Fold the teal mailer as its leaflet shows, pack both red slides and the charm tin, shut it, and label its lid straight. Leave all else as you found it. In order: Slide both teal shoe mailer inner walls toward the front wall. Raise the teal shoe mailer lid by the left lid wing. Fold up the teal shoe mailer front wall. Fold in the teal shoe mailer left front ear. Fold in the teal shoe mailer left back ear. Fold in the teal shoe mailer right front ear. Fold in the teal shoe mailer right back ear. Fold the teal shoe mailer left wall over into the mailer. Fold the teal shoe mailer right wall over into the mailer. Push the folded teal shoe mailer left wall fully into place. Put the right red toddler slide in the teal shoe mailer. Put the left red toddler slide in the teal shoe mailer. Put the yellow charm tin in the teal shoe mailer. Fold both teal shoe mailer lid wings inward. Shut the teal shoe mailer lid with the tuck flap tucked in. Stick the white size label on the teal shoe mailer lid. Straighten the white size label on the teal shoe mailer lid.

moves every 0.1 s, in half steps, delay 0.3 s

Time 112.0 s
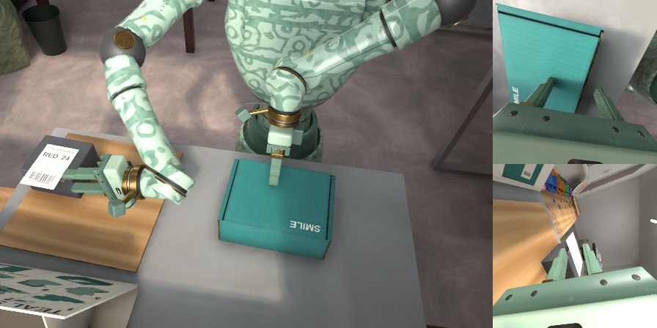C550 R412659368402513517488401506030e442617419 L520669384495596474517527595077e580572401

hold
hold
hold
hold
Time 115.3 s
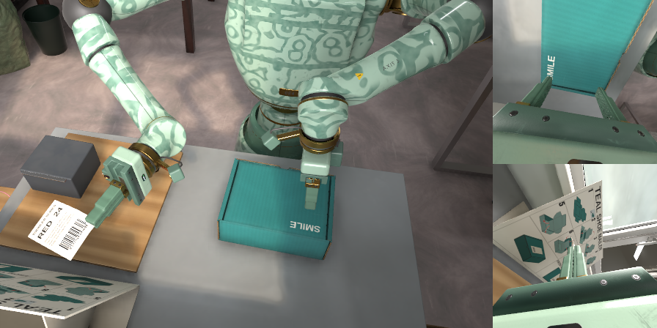C550 R444642333467507406497400493000e421602433 L536654364508600496519503598083e593576397

R617504532500430500500e484506518
R616504544498430499500e486502517 L500498500
R615506555500432500500e492508511
R603508562501434498500e490518515
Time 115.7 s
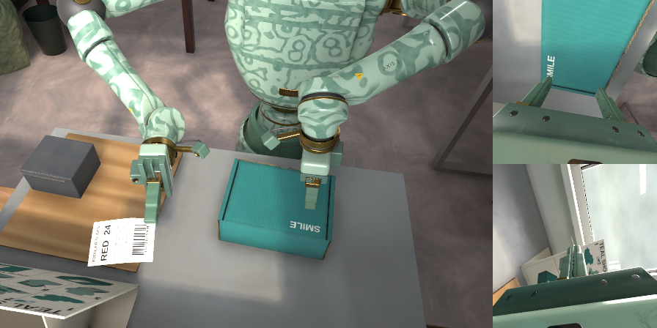C550 R469642336517507402501400494000e417603437 L536654364508600496519503598083e593576397

R593508569501436498500e492518511
R584510579500438500500e498510503
R579510586500438500500e506486492
R576512593503438500500
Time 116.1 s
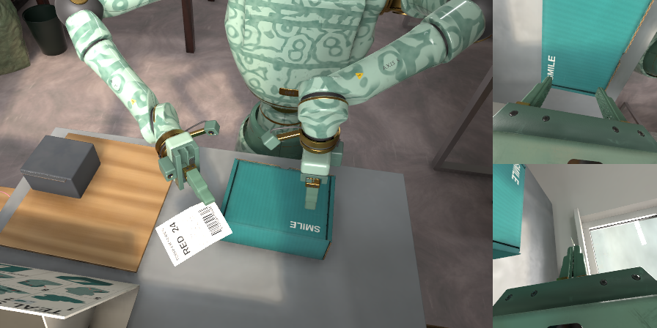C550 R492644350562506422504400495000e415605440 L536654364508600496519503598083e593576397

R576514603503434500500e521478473
R565520595502440501500e520496475
R549530579502452501500e524506473
R530544551503470502500
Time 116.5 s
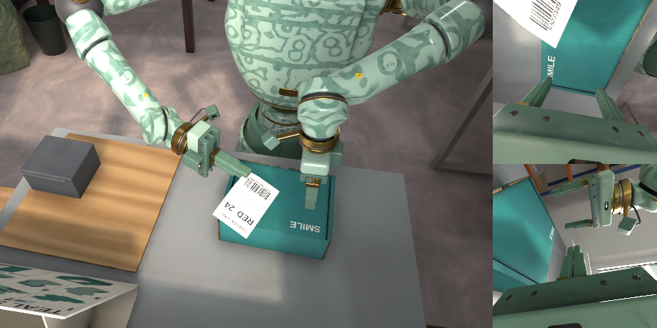C550 R509646370590506458506400498000e417602437 L536654363508600496519503598083e593576397

R514554522503486507500
R504556505503496512500
R500550500504500518500e507510493
R500532500504500515500e501506498
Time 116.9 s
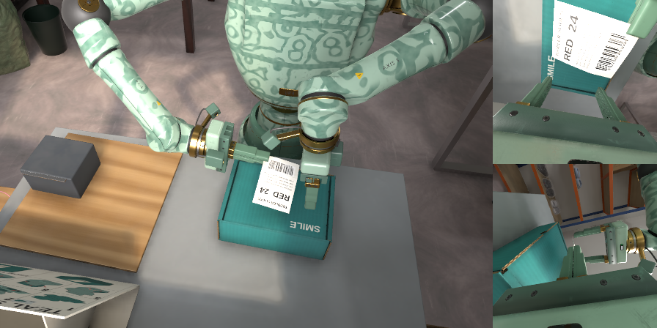C550 R516655381598509480509400498000e422605432 L536654364508600496519503598083e593576397

hold
hold
hold
hold
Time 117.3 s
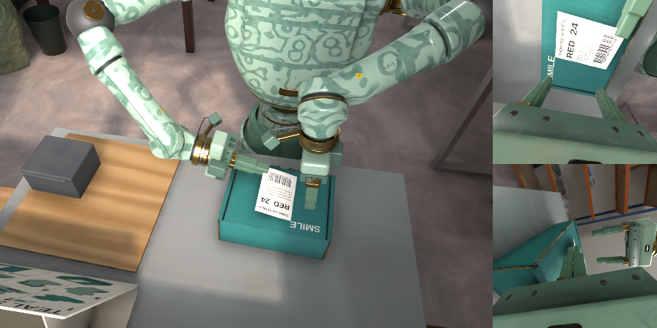C550 R516663381596519481518402496000e423606431 L536654364508600496519503598083e593576397

hold
L502500501
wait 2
R499500502 L496500502
R493500503 L479514505
R488500503 L463528508
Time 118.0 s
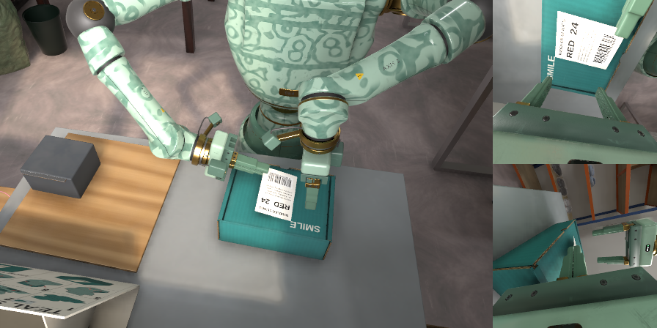C550 R516662381596519481518402496000e423606431 L536654363508600496519503598083e593576397

R484498501 L457534509
R486498502 L461536509
R492498501 L474536506
L483532503499498502500
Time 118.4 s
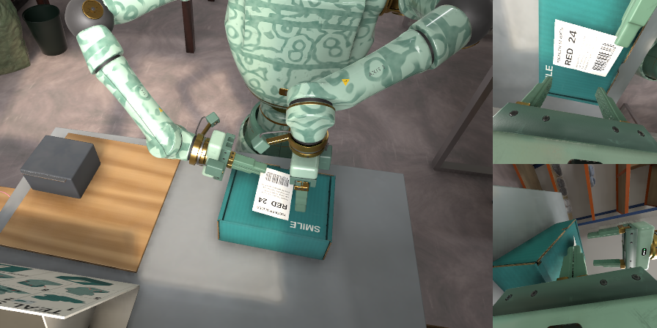C550 R514663381596519481518402496000e422605432 L529659365508600496519502598083e586580396

L493524503
L499514502
L502512501
R499498502500500500512 L502514501
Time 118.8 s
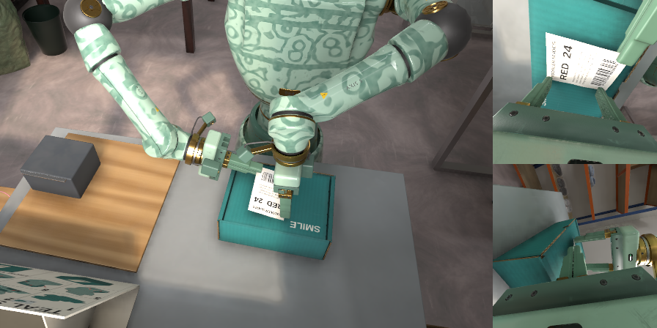C550 R512663381596519481519402496000e421605432 L525666365508600496518503598083e582585396

R499494502500500497500
R499492502 L502514501
R500496500500500497500
R496498499
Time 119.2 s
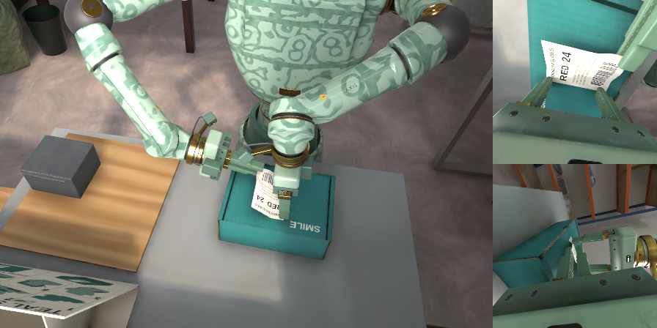C550 R513662382596518481518402497012e421605432 L525667365507600495518503598083e582586396

R476500503 L502514501
R455500505502500501488
R441500493501500506500
R434504475502498511500
